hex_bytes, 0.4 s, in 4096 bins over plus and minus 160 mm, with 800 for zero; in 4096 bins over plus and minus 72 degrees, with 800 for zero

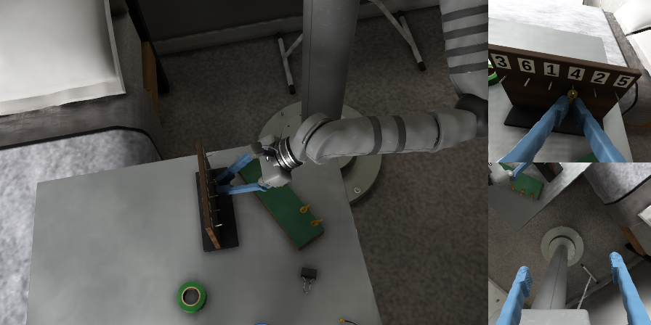R -105 631 721, 0 100 0, -93 0 37, 124. L -139 907 413, -84 53 -12, -14 0 99, 3. Camera 992, -9 89 46, 99 10 0

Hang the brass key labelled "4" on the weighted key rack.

80080080080080080000080D7FD83F800800800FFF
